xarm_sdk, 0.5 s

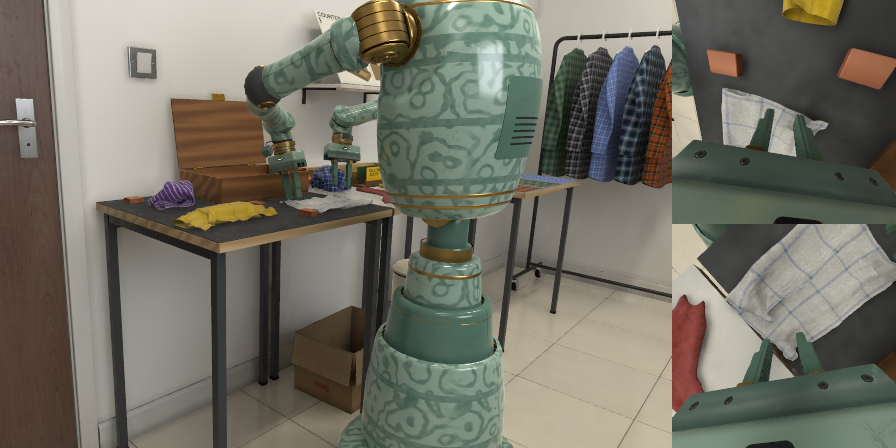R 477 -159 856, -24 24 -94, 48 87 10, 34. L 474 57 838, -25 -6 -97, 97 -2 -25, 28. Base. Camera -597 1108 1094, 64 -74 -22, -75 -66 4
right.set_servo_cartesian([476.6, -158.6, 855.8, 173.8, -19.1, 153.2])
right.set_gripper_position(261)
left.set_servo_cartesian([474.1, 57.2, 838.2, -165.6, 3.8, 90.0])
left.set_gripper_position(217)
base.move(0.0, 0.0, 0.0)

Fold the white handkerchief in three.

right.set_servo_cartesian([485.2, -158.0, 865.4, 170.7, -9.7, 173.6])
left.set_servo_cartesian([482.6, 55.5, 843.0, -168.6, 3.2, 89.8])
base.move(0.0, -0.1, 0.0)
